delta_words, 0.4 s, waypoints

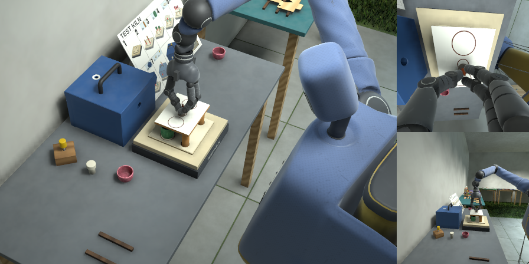R -4 1180 1217, -2 98 -20, 89 -8 -46, 0, tips 0 -10 176, 15 12 178, -15 8 177. Base. Camera 2164, 3 73 68, 100 -5 0

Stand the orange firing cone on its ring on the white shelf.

R down 6 near 1 tipaway 0 open 1t500497500i500503500m500503500 B500500500
